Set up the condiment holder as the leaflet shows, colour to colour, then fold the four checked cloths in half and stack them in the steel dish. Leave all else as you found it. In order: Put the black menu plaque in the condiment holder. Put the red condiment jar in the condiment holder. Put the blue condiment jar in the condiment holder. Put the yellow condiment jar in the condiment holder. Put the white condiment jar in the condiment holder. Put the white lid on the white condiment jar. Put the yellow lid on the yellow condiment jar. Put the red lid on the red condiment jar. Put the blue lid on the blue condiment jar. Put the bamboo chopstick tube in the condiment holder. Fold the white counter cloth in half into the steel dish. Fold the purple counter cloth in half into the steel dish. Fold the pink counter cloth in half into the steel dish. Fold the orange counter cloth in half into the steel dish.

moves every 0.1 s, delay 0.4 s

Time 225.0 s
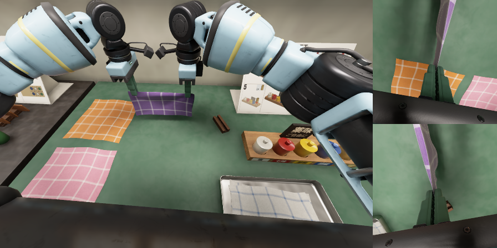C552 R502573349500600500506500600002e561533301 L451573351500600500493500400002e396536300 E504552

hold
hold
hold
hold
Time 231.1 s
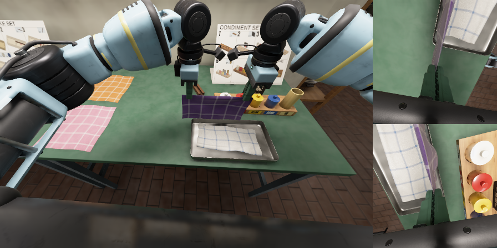C552 R554573342500600500506500600002e605537288 L503573344500600500493500400002e435534310 E504552

R510500499 L509500499
L502500500
R500500500
hold
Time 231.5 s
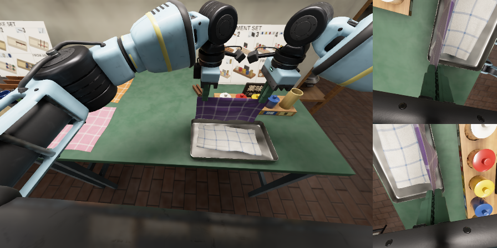C552 R569573340500600500506500600002e614537282 L518573342500600500494500400002e449533309 E504552

L500500500
hold
hold
hold
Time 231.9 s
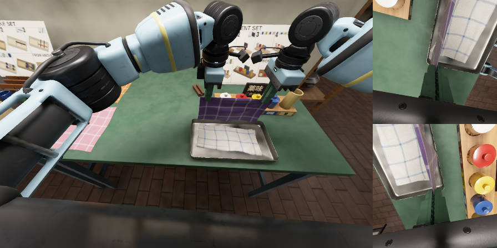C552 R570573339500600500506500600002e616537281 L519573342500600500494500400002e451533308 E504552

hold
hold
hold
hold
R500503499 L500503500500501500500
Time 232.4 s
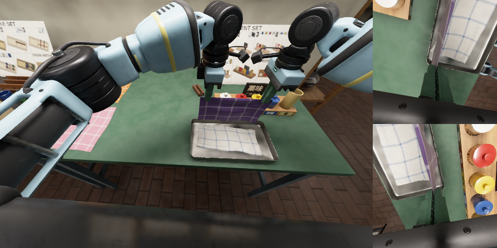C552 R570573339500600500506500600002e616537281 L519573342500600500494500400002e451533308 E504552

R500507498500501500500 L500507500
R500511496500502500500 L500512499500502500500
R500513494500503500500 L499514498500503500500e498504502
R500514493501502500500 L499514496501502500500
R500513492502501500500 L499513493502501500500
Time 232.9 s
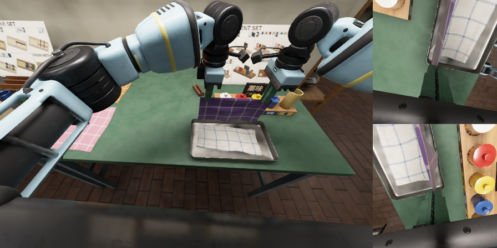C552 R570574339500600500506500600002e616538281 L519574342500600500494500400002e451534308 E504552

R500511491503500499500 L499512490503500500500
R500511489504500499500e510502490 L499511489504500500500
R500510488505500500500 L499510489505500500500
R500509488506500500500 L499509488505500500500
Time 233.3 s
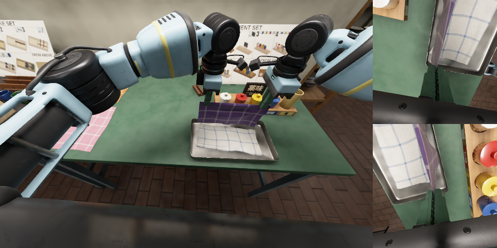C552 R570579337500600500509500600002e618540279 L519579341501600500491500400002e450535309 E504552

R500509488506500500500 L499509489505500500500
R500509489505500499500 L499509489505500499500
R499509489505500499500 L499510489506500499500
R499509489506500499500 L499510489506500500500
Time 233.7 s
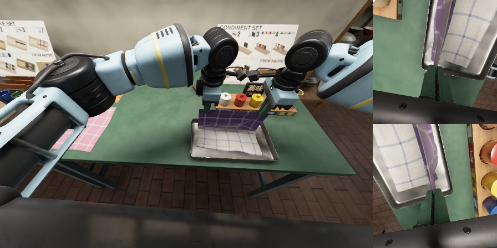C552 R570584332501600506509494599002e622542275 L519584337501600506491507401002e446538309 E504552

R500509489506500500500 L499509489505500500500
R500510489505500500500 L499509489505500500500
R500510489505500500500 L499510489505500500500
R500510489505500499500 L499510489505500500500
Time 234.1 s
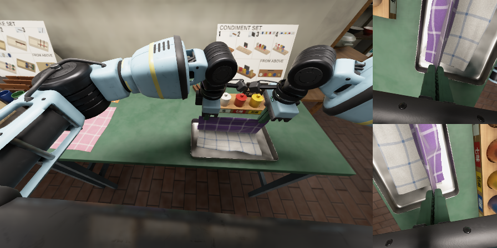C552 R570588327502599514509486599002e626544270 L519588332502599515491515402002e442540310 E504552

R500510489505500499500 L499510489505500499500
R499510489505500500500 L499511489505500499500
R499510489505500500500 L499511490505500500500
R500510490505500499500 L499510490505500500500e501500500
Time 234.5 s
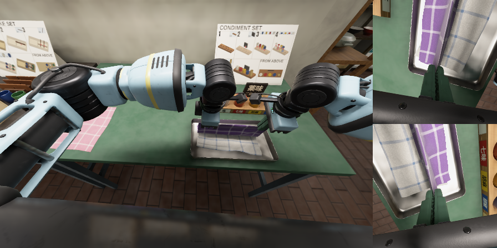C552 R569592323502597522509477597002e630546265 L518592327502597523491523403002e440542310 E504552

R500510490505500499500 L499510489505500500500
R499511490505500500500 L499510490505500500500
R500511490505500500500 L499511490505500500500
R500511489505500500500 L499511490505500500500
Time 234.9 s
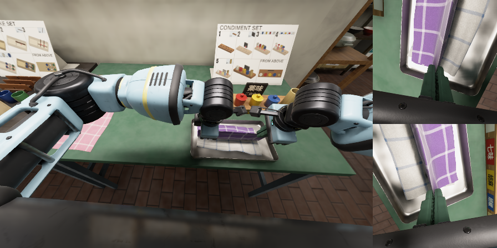C552 R569596318503596529509471595002e632549261 L518596323503596529491529405002e439544310 E504552

R499510490505500500500 L499511490505500500500
R500511490505500499500 L499511490504500500500
R500511490504500499500 L499511490504500499500
R500511490504500500500 L499511490504500499500
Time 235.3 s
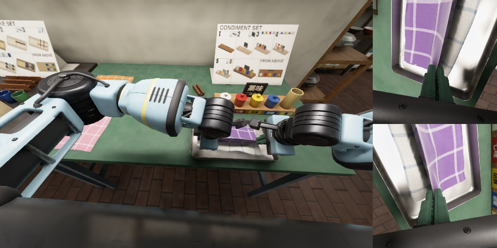C552 R569601314504593537509463592002e634551257 L518601318504593537491537408002e440545310 E504552

R500509492503500500500 L499509492503500500500
R500506494502500500500 L500506494502500500500
R500503497
hold
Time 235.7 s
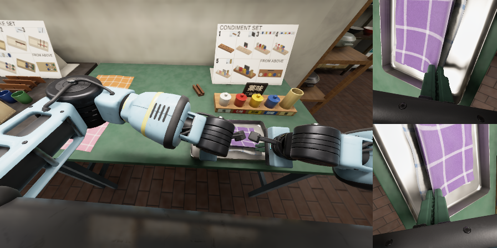C552 R569606310505590543508457590002e636553253 L518605315504590543492543410002e441548309 E504552

hold
R500499501500500499515 L500499501500500501515
R500497502501500500500e500495502 L500498502
hold
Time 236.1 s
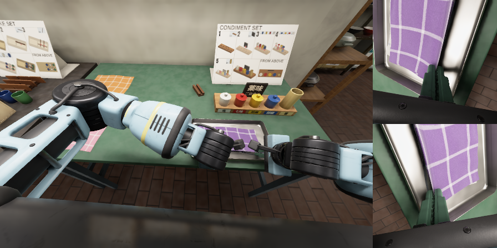C552 R568609306504589546508454588002e636555251 L518609311505588546492547412002e442550309 E504552

hold
R500500500
R500499500499500500500 L500499500
R500496498498500500500 L500495498498500500500
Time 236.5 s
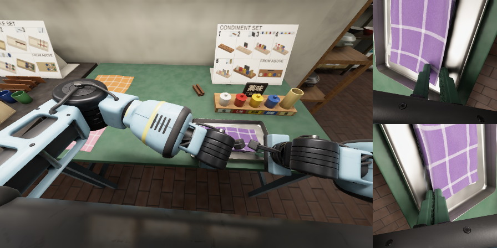C552 R568609307505589546508454588002e636554252 L518609312504589546491547412017e442550309 E504552

R500491495496500500500 L499490495496500500500
R500483495493500500500 L499483495494500500500
R500476498491500500500 L500477497492500501500
R501474503489499501500 L500475502490499501500
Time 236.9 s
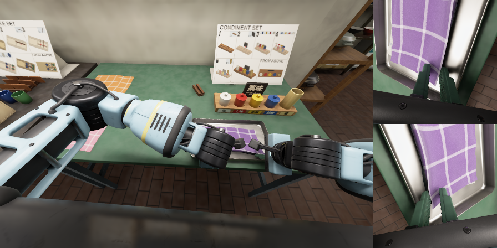C552 R569608307504588546509453588017e636553252 L518608312504589546491547412017e442550309 E504552

R501476509488499501500 L501475507488498501500
R501477512488499500500 L501475510488498501500e496487501
R501476514488499500500 L501475512488499501500e500487500
R501476514488499501500 L501476512488499501500e500489500
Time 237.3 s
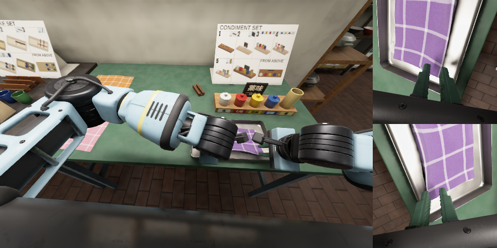C552 R568601305504592538509462592017e636550253 L517601310504592539491539408017e441547310 E504552

R501477514489499501500 L501477511489499501500
R501482511491499500500 L501481509491499500500
R500486508494499500500 L500486507493499500500
R500493504496499500500 L500493504
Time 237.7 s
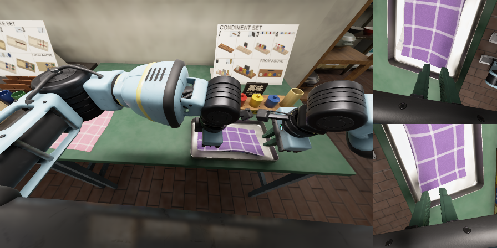C552 R569590310502598521507479597017e633545260 L518591314502598522493522403017e440542310 E504552

R500498501499500500500
hold
hold
hold
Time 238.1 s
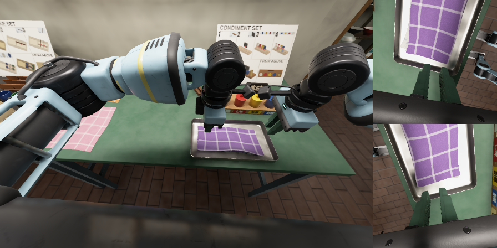C552 R569582315500600508506492600017e629542266 L518582318501600507494507400017e441539310 E504552

L500500500 B500502500
B500505500
B500508500
B501512500
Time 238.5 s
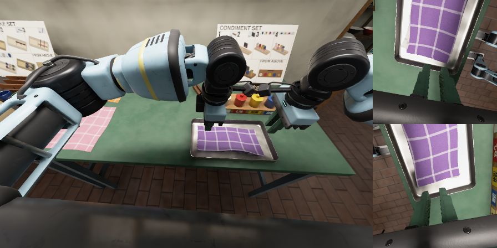C552 R569582315500600507506493600017e629541267 L518582318501600507494507400017e441539310 E504552

B501515501
B500518501
B500521501
B500524500
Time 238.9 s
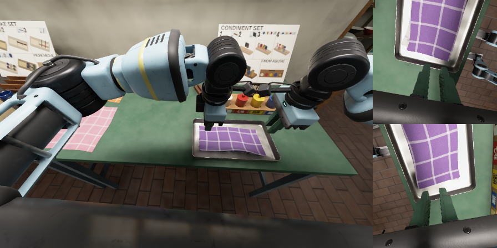C552 R569582315500600507506493600017e630541267 L518582318501600507494507400017e442539310 E504552

B500527501
B500529501
B501531501
B501533501
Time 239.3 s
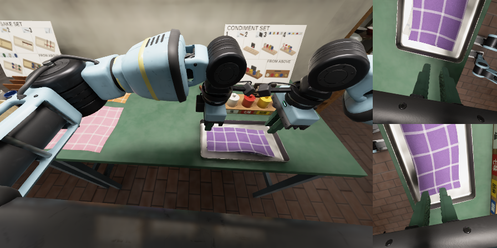C552 R569582315500600507506493600017e629541267 L518582318501600507494507400017e441539310 E504552

B501535501
B500537501
B500538501
B500538501
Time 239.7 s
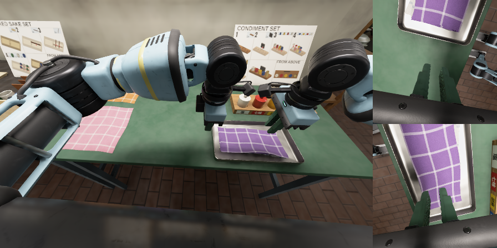C552 R569582315500600507506493600017e631541266 L518582318501600507494507400017e443539310 E504552

B501539501
B501539501
B501539501
B500539501
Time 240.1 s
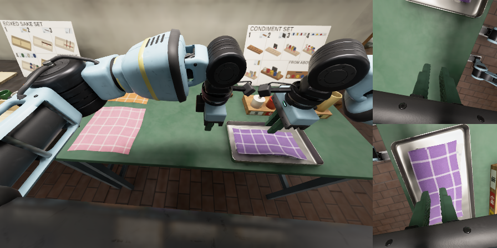C552 R569582315500600507506493600017e631541266 L518582318501600507494507400017e443539310 E504552

B500539501
B500538501
B501536501
L500500500 B501535501
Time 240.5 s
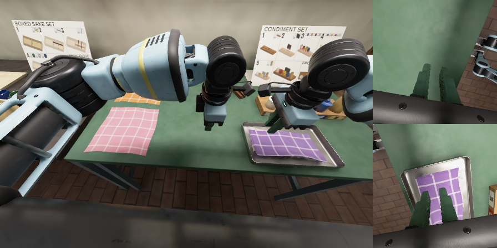C552 R569582315500600507506493600017e629541266 L518582318501600507494507400017e441539310 E504552

B500533501
B500531501
B500529501
B500526501
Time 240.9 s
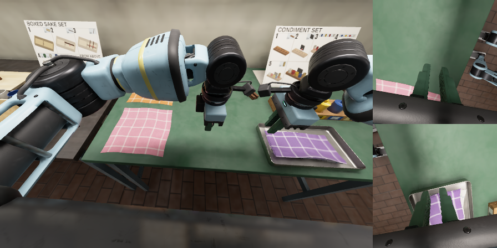C552 R569582315500600507506493600017e631541266 L518582318501600507494507400017e443539310 E504552

B501523501
R501500500 B501521501
B500518501
B500514500
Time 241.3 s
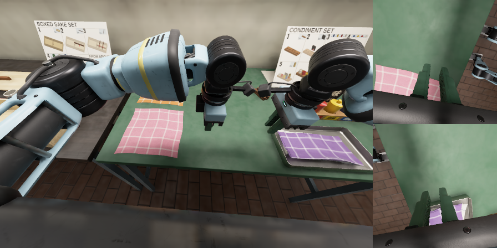C552 R569582315500600507506493600017e629541267 L518582318501600507494507400017e441539310 E504552

B500511500
B500508500
B500505500
hold
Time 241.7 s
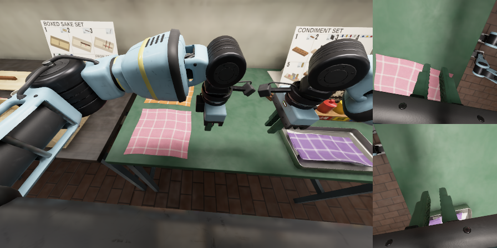C552 R569582315501600507506493600017e630541266 L518582318501600507494507400017e442539310 E504552

hold
hold
hold
hold
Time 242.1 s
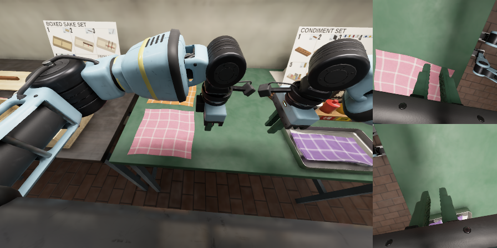C552 R569582315500600507506493600017e629541266 L518582318501600507494507400017e441539310 E504552

R491501502500500500503 L491501503500500500503
R480503505499500500506 L481503506499500500506
R468505509 L468506510
R460507512499500500505 L460507513499500500505
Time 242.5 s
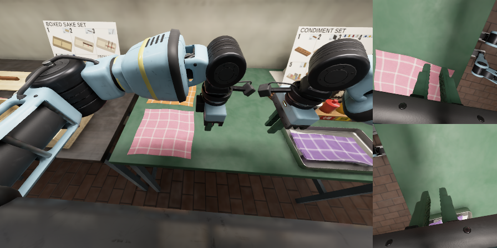C552 R569582315500600507506493600017e629541267 L518582318501600507494507400017e441539310 E504552

R456507512499500500500 L457507514498501500500
R456507512499501501504 L457507513498501500504
R457507512499501501500e465501527 L457507513e460502492
R457507512499500500504e464499525 L457507513499500501505
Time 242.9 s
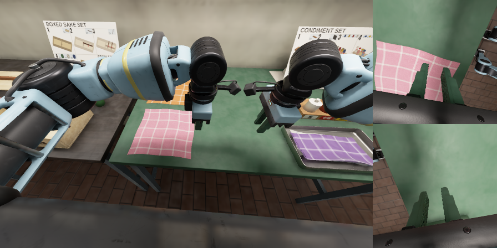C552 R559583318501600506506494600028e624542273 L508583321501600506494506400028e434540310 E504552

R456507512499500500500 L457507513498500501500
R456508512499500500505 L457508513498500500504
R457507512499500501500 L458506514499501500500
R457506512499500501504 L457507514499501501504
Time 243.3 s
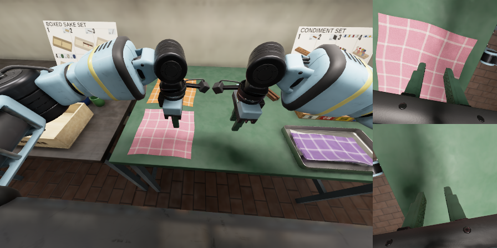C552 R540586323500600504507496600036e609544286 L489586327501600504493504400037e416543308 E504552

R457507512499501500500 L458507513
R459510511499501500500e458501511 L459509513499500500500e474501485
R466518509e467505507 L466517510499500500500e479504486
R475525506500500501500e476511503 L475526506e486509490
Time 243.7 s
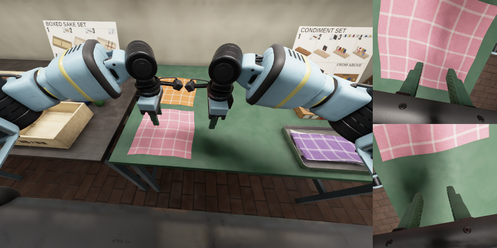C552 R524589328500600502507498600041e592545295 L473589332501600502493502400041e402544303 E504552

R485527503e485514501 L486528503
R493522501e493511500 L493522502500500500500
R497513500 L498513500
R500504500500500500500 L499504500
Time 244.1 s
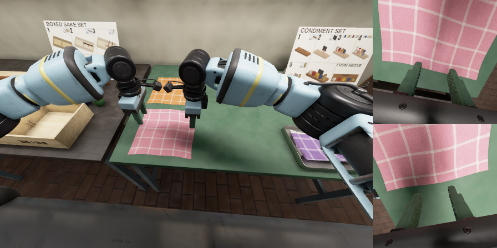C552 R506596334500600500508500600045e575546300 L455596338500600500492500400045e391546297 E504552

hold
hold
R501505500 L501505500
R502510501 L502510501
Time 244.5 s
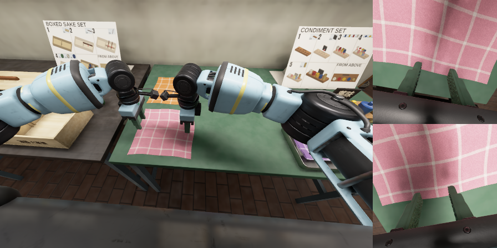C552 R503603334500600500508500600045e571551300 L452603339500600500492500400045e388550294 E504552

R501514501 L501513501
R500514501 L500513500
R500512500 L500512500
R500509499 L500510500
R500507499 L500508500
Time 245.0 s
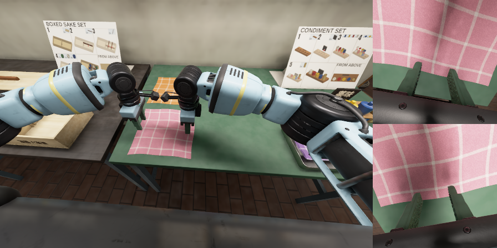C552 R503605334500600500508500600045e571552300 L452605339500600500492500400045e389551295 E504552

R500506500 L500506500
R500504500 L500504500
R500503500 L500503500
hold
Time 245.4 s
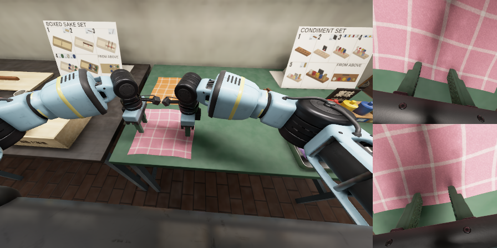C552 R503610334500600500508500600045e571555299 L452610339500600500492500400045e389553294 E504552

R500501500500500500503 L500502500500500500503
R500501500500500500503
hold
R500501500500500500497 L500502500499500500497
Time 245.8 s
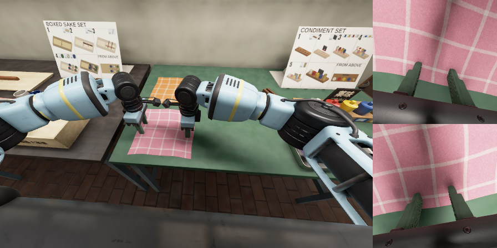C552 R503612334500600500508500600045e571556299 L452612339500600500492500400045e389554294 E504552

hold
L500502500500500500490
hold
L500502499499500500510
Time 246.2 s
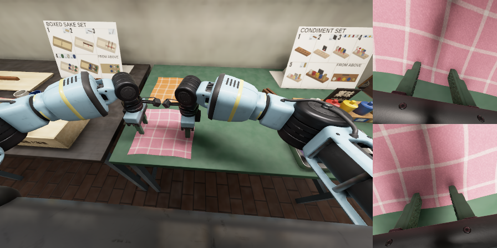C552 R503612334500600500508500600048e571556299 L452612339500600501492500400048e389554294 E504552

hold
R500501501500500500503
L500502500500500500500
hold
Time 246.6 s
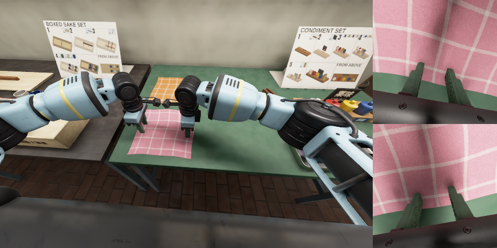C552 R503612334500600500508500600045e571556299 L452612339500600501492501400037e389554294 E504552

R500501500500500500493 L500502500500500500494
hold
hold
R500502500
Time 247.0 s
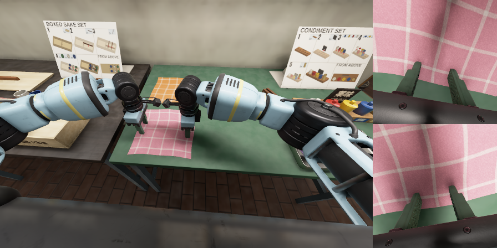C552 R503612334500600500508500600048e571556299 L452612339500600500492500400047e389554294 E504552

R500502500500500500497 L500502500499500500497
hold
hold
R500502501500500500495 L500502499500500500495
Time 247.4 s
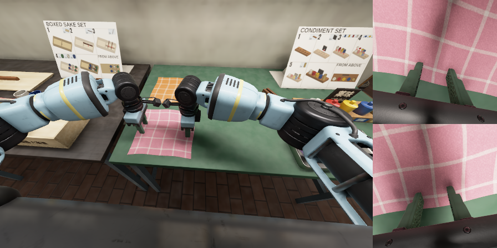C552 R503612334500600500508500600041e571556299 L452612339500600501492501400041e389554294 E504552

hold
hold
R500502501501500500496 L499502500499500500496
hold
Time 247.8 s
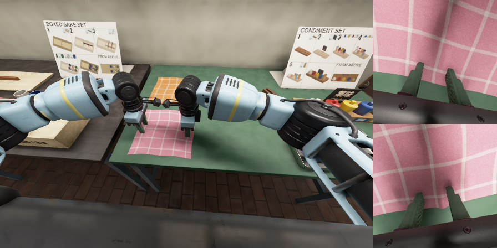C552 R503612334500600500508500600034e571556299 L452612339500600500492500400034e389554294 E504552

R500502501500500500500
R500502501500500500495 L500502499500500500496
hold
hold
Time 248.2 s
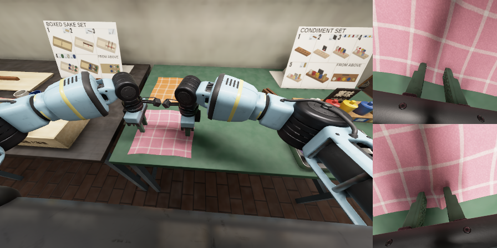C552 R503612334500600500508500600030e571556299 L452612339500600500492500400030e389554294 E504552

R500502500500500500496 L500502500499500500496
hold
R500502501
R500502501500500500495 L500502500500500500495
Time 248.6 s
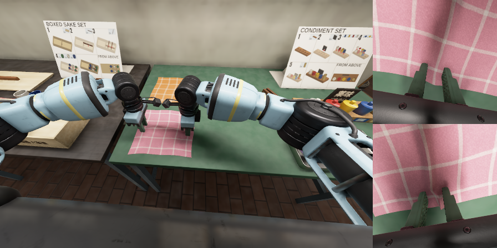C552 R503612334500600500508500600026e571556299 L452612339500600501492501400026e389554294 E504552

hold
hold
R500502500500500500497 L499502499499500500497
hold
